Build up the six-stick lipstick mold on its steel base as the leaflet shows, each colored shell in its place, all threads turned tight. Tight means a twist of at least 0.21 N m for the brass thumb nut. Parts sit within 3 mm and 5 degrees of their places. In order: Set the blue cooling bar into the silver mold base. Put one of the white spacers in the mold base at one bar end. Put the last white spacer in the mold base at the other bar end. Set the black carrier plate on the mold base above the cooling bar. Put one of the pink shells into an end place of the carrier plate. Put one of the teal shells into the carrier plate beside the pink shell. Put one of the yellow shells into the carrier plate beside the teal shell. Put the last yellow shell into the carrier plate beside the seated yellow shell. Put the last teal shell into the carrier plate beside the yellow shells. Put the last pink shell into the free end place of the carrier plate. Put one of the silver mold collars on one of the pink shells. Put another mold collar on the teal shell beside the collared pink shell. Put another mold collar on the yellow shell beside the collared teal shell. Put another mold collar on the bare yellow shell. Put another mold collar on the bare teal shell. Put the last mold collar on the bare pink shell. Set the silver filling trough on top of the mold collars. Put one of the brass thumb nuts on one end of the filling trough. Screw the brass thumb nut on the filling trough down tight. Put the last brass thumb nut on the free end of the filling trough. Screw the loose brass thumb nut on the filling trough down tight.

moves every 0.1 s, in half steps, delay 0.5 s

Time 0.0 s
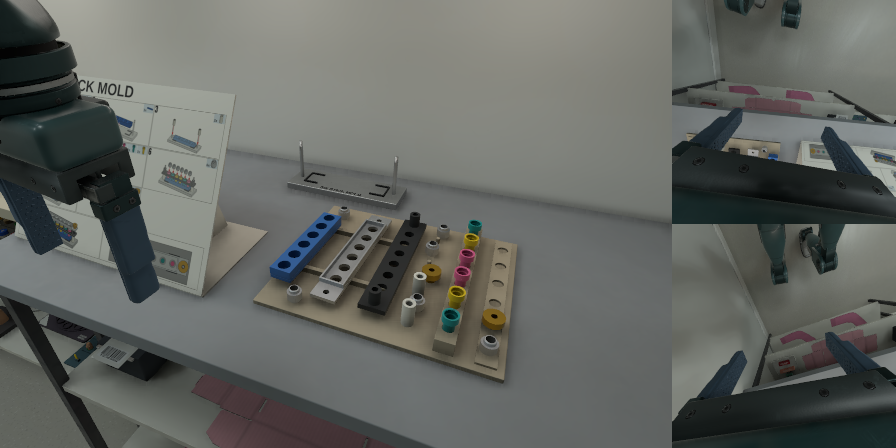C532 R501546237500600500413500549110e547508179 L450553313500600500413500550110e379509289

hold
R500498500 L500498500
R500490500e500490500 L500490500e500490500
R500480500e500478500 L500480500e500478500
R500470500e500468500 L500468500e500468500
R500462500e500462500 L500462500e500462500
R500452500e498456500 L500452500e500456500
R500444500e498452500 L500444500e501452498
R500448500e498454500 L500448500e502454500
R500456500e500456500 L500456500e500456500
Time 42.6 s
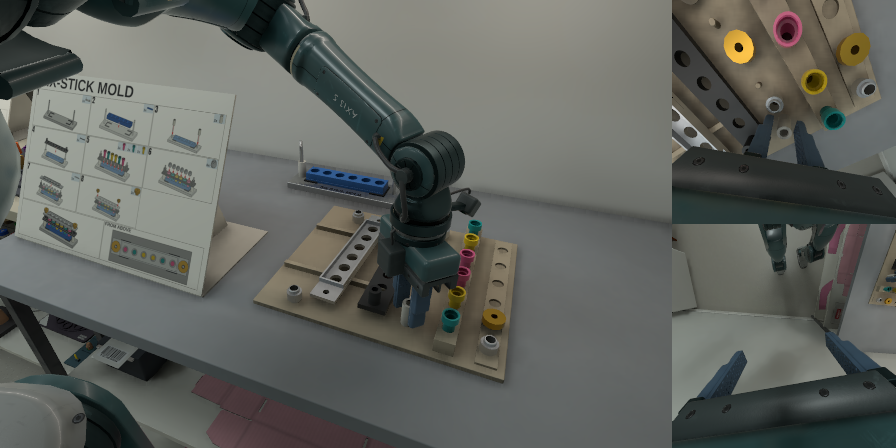C532 R511487221500600500509500600110e478449156 L521602349500600499535499407029e472513395

hold
hold
L500498500
L500486500
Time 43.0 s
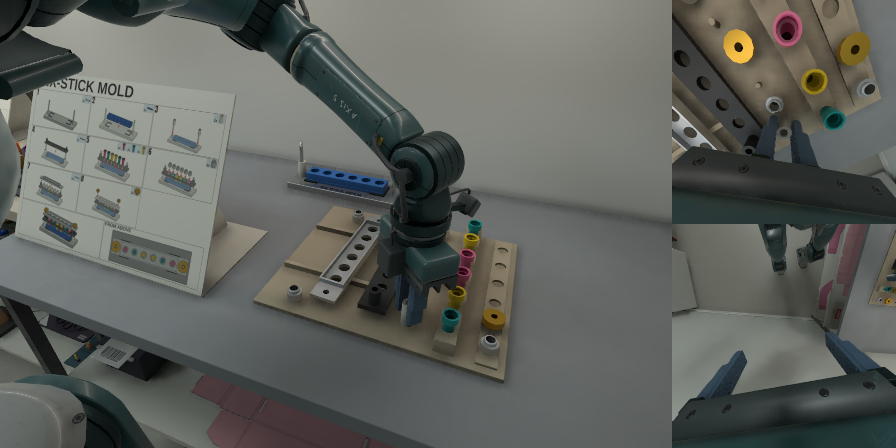C532 R511487221500600500509500600110e478449156 L521602349500600499535499407017e472513395

L500472504
L501458524500506500500
L503452548500512500500
L504454577500520500500
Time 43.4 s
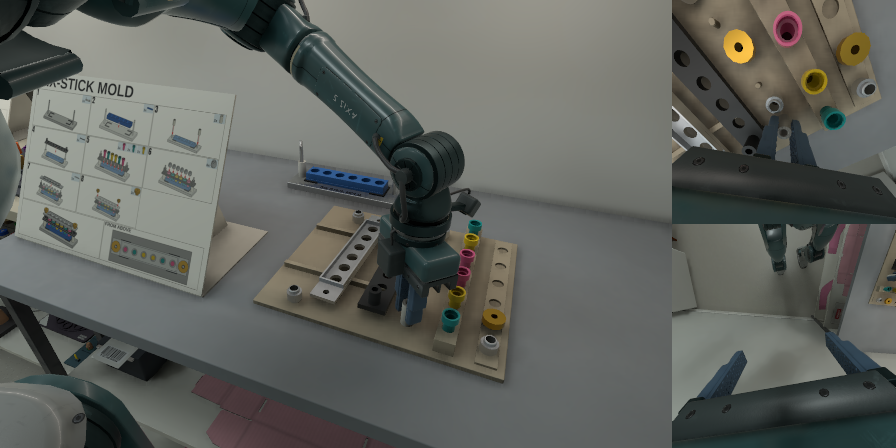C532 R511487221500600500509500600110e478449156 L521602349500600499535499406016e472513395

L506460596500524500500
L505468604500526500500
L506472605500526500500
L508474609500528500500
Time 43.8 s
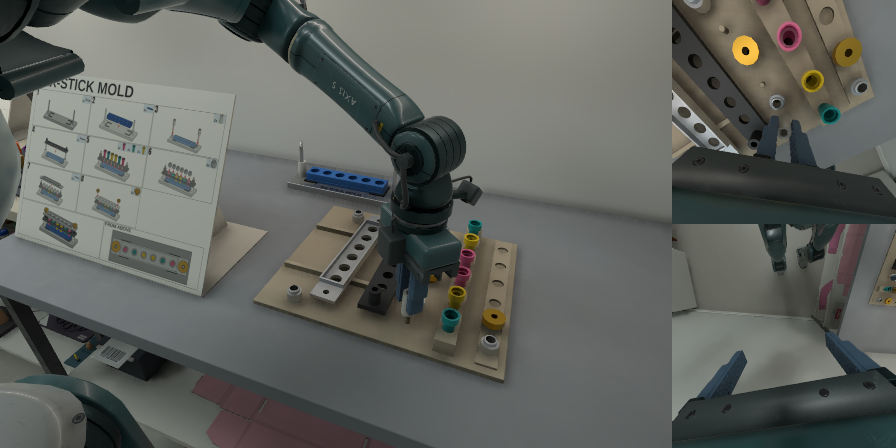C532 R511487221500600500509500600110e478449156 L521597351500600499534499406016e470509396

L507476607500528500500
L505478608503528501500e487484500
L505480608503528501500e491494500
L506480605500528500500e494504501
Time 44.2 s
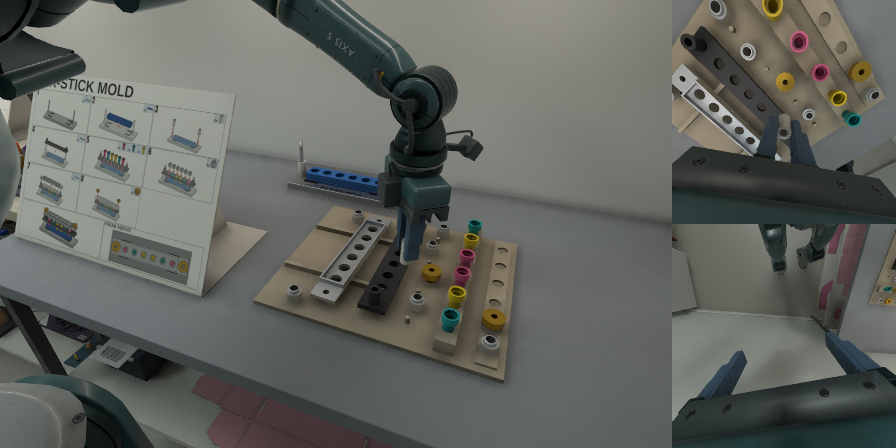C532 R511487221500600500509500600110e478449156 L523589369500600499519499402016e464496399

L505482608500528500500e503510501
L507482607500530500500e509514500
L507482603500528500500
L505484595502526499500
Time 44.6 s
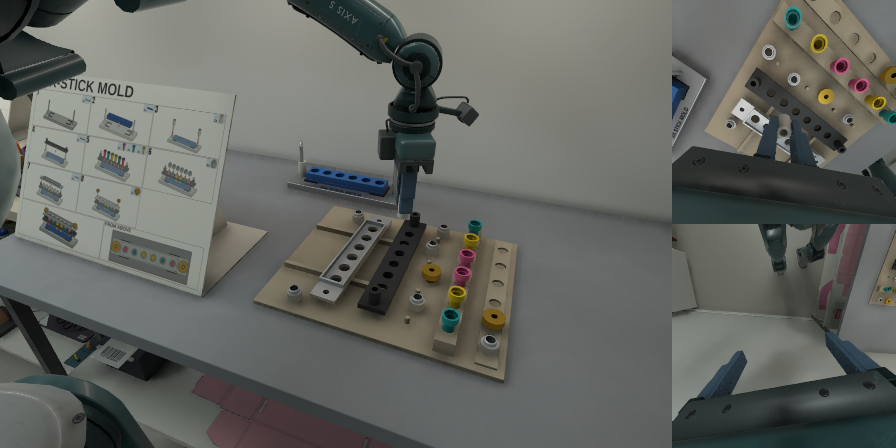C532 R511487221500600500509500600110e478449156 L525583394500600500497500400016e460489399

L505488583502522499500
L505492570503518501500
L504496554503514501500
L503502539500510500500
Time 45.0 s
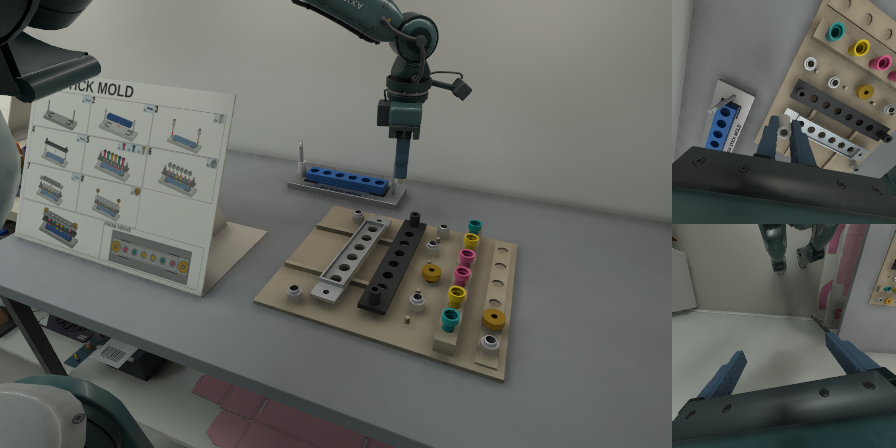C532 R511487221500600500509500600110e478450156 L526579416500600499477499403016e461492399

L501504524500506500500
L499504512500504500500
L500500504
hold
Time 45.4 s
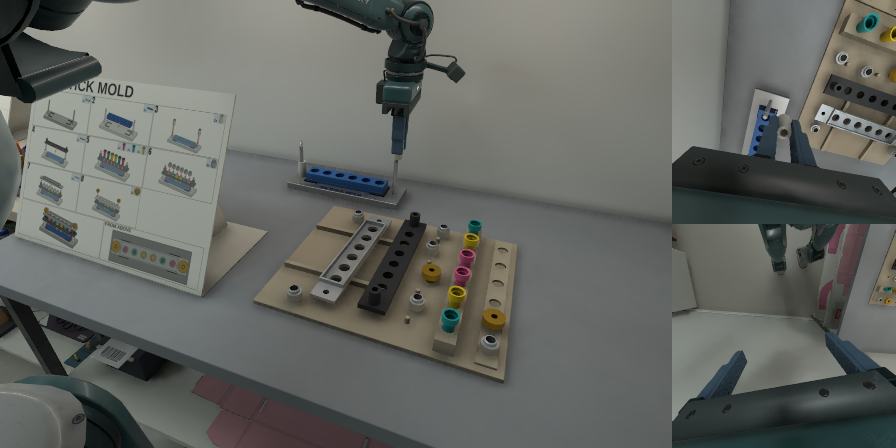C532 R511487221500600500509500600110e478450156 L528577431500600499464499407016e465497399

hold
hold
L500508500
L500518500
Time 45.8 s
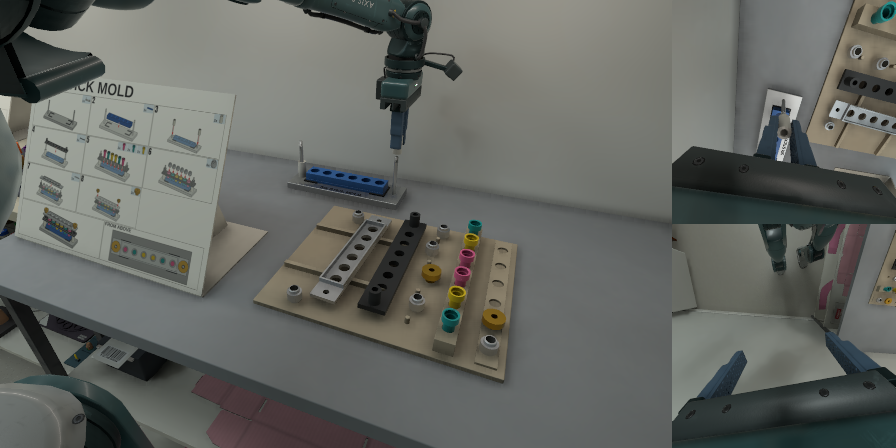C532 R511487221500600500509500600110e478450156 L528578437500600499459499409016e468500398

L500532500
L500540500
L500548500
L500550500
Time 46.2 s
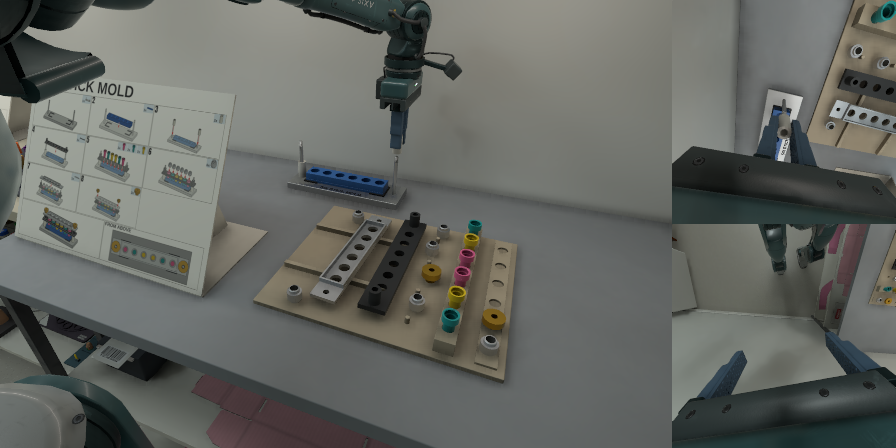C532 R511487221500600500509500600110e478450156 L528578437500600499459499409016e468500398

L500552500
L500550500
L500544500
L500536500
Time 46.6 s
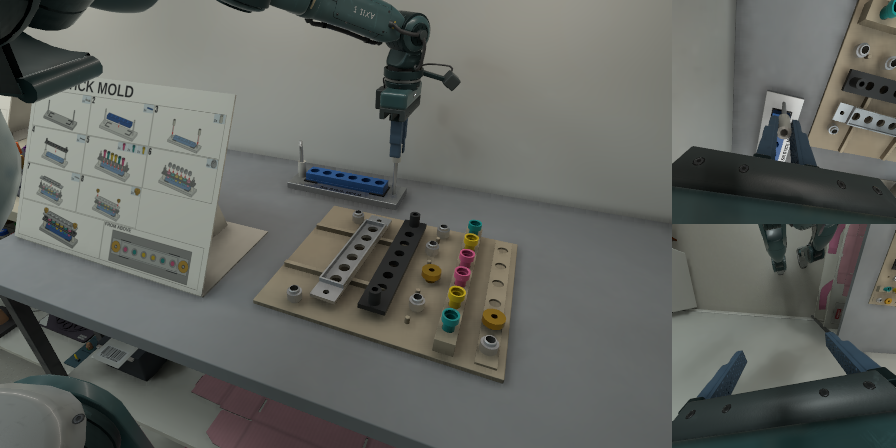C532 R511487221500600500509500600110e478450156 L528583437500600499459499409016e469503398

L502528499
L500520500
L500510500
hold
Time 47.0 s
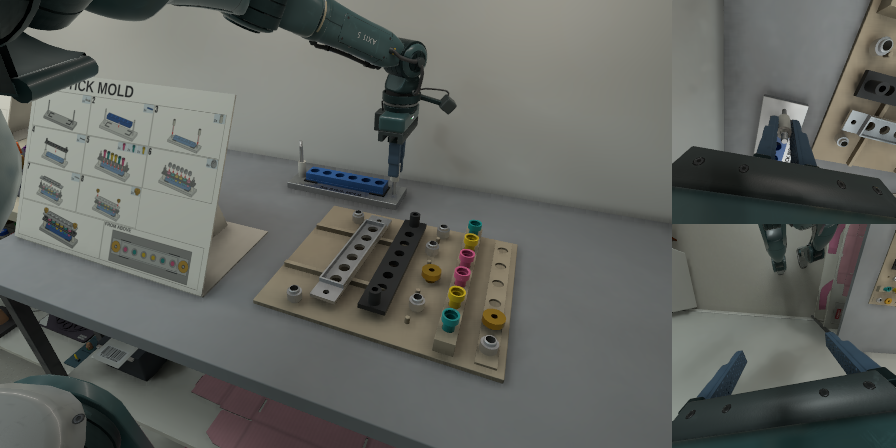C532 R511487221500600500509500600110e478450156 L528594437500600499459499409016e473509396

hold
L500500500
L500500500500500500535
hold
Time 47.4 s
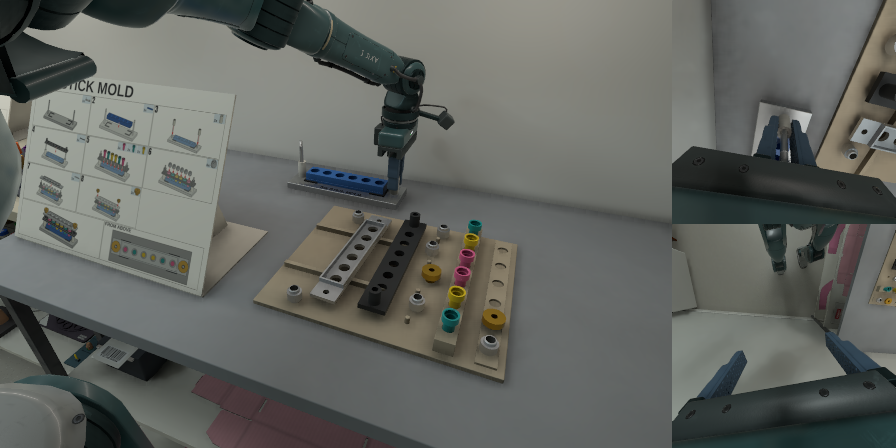C532 R511487221500600500509500600110e478450156 L528600437500600499459499409016e475513394

hold
hold
hold
hold
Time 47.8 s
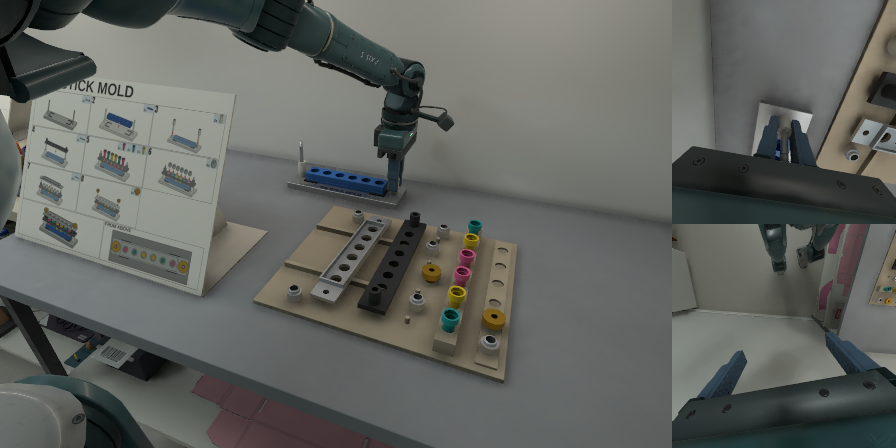C532 R511487221500600500509500600110e478450156 L528601437500600499459499409016e475514394

L500498500
L500488500
L500474500
L500456500
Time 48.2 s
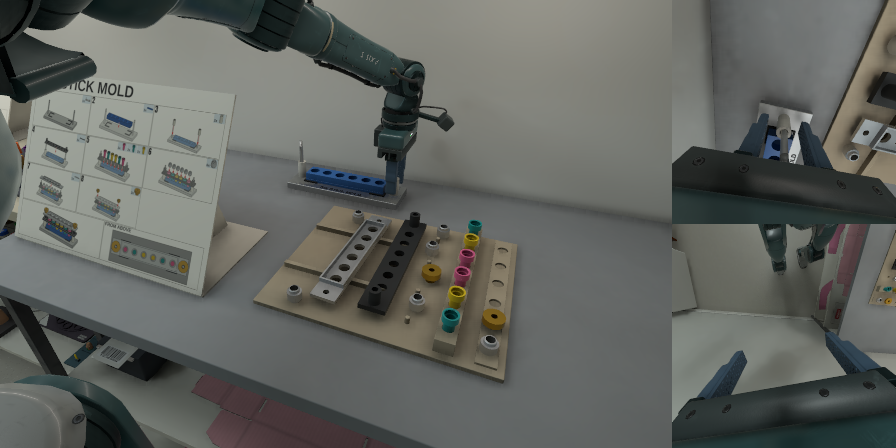C532 R511487221500600500509500600110e478450156 L528601437500600499459499409051e475514394

L500440500
L501424502
L501418497500498500500
L505440479500484500500
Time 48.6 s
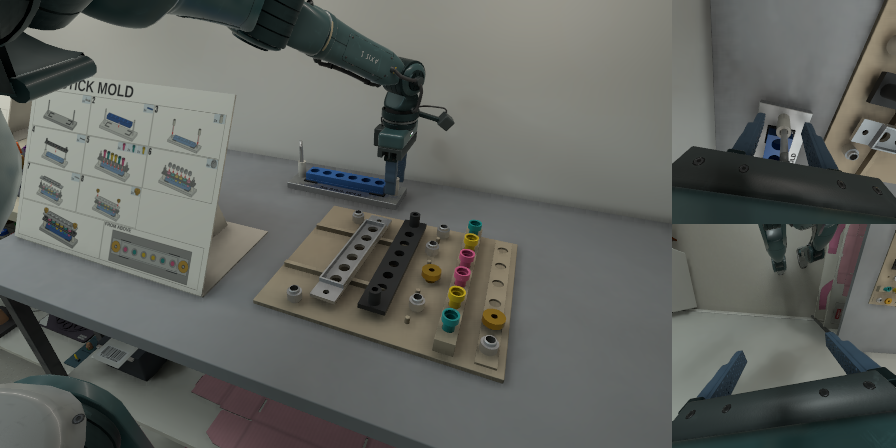C532 R511487221500600500509500600110e478450156 L528599437500600499459499409051e474512395

L509470461500472500500
L512494451498464501500
L511504449498462501500
L510510447500460500500
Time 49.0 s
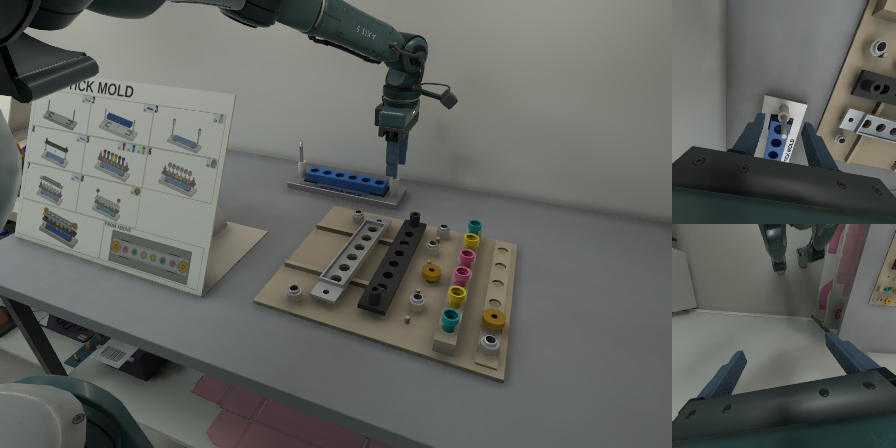C532 R511487221500600500509500600110e478450156 L528586437500600500459500409051e469503398

L507510449500460500500
L502510449500462500500
L499510451500462500500
L495510453500462500500
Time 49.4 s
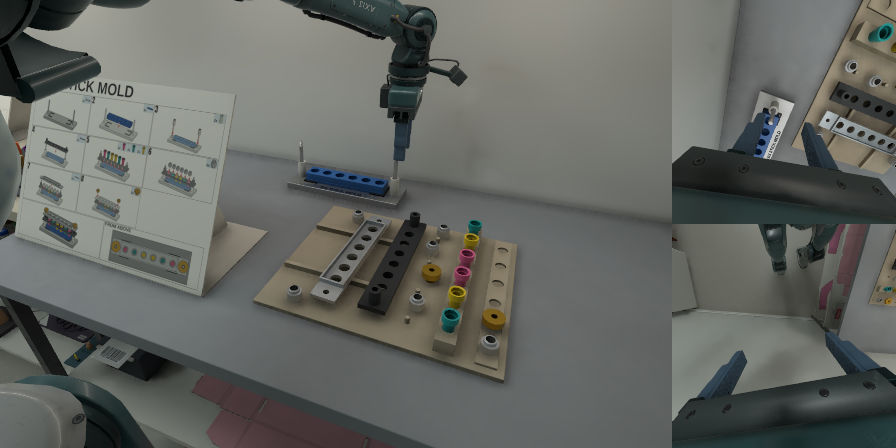C532 R511487221500600500509500600110e478450156 L530580429500600499478499402051e466499398

L493510452499460498500
L492510450499462498500
L492510450498462501500
L490510451498462501500
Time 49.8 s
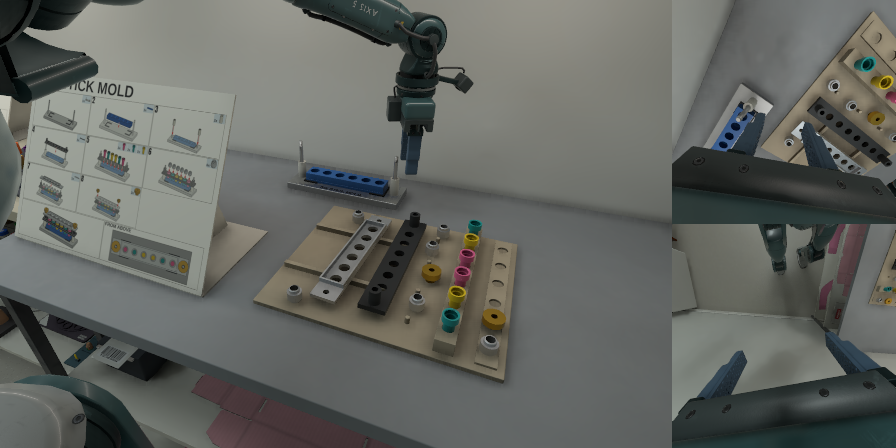C532 R511487221500600500509500600110e478450156 L531582420500600500502500400051e465497399

L488512452500460500500
L488512452500460500500
L488510452500462500500
L488510452500462500500
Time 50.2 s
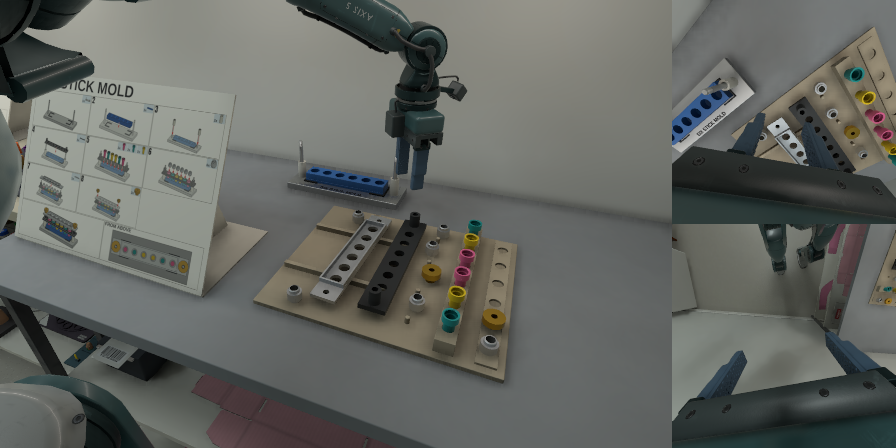C532 R511487221500600500509500600110e478450156 L529584408500600500533500406051e463494399

L488512452500462500500
L488512452498462501500
L488512452498464501500
L489512458500466500500
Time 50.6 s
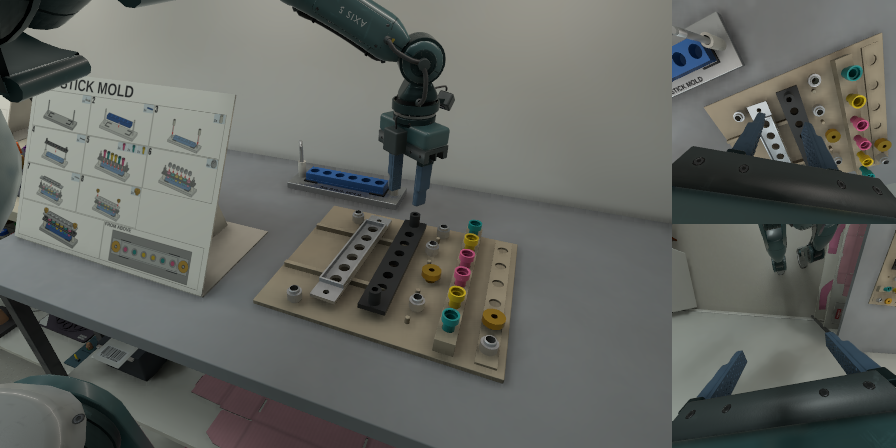C532 R511487221500600500509500600110e478450156 L527586400500600500555500417051e462493399

L491514462500470500500
L493512470500476500500
L493510474500480500500
L495510482500486500500
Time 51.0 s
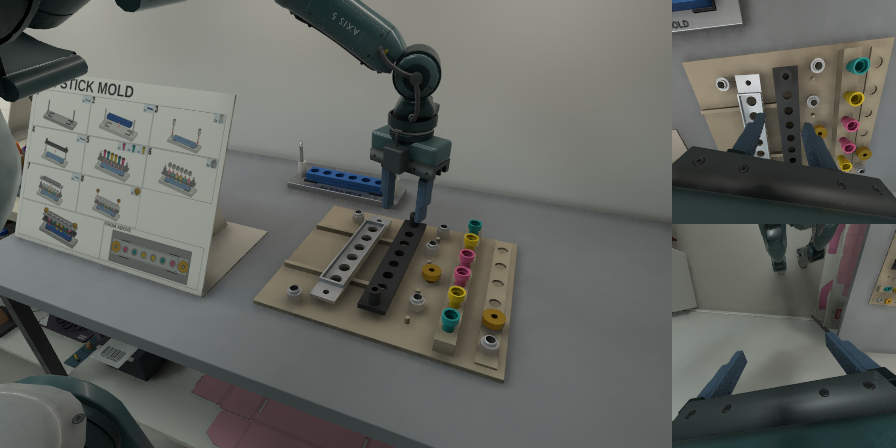C532 R511487221500600500509500600110e478450156 L524588389500600499575500434051e462492399

L496510488500492500500
L498508496500496500500
hold
hold
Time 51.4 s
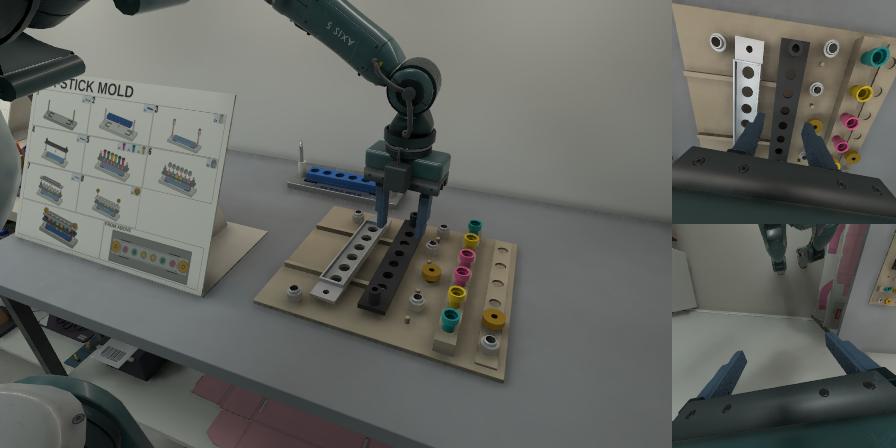C532 R511487221500600500509500600110e478450156 L522591381500600500589500454051e462493399

hold
hold
L500516500
L500532500
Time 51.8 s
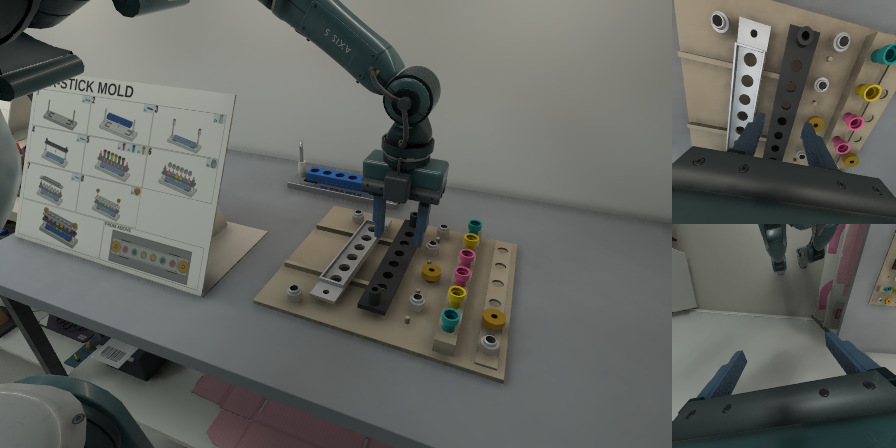C532 R511487221500600500509500600110e478450156 L521593379500600500591500459051e463494399

L500546500
L502546499
L500540500
L500528500
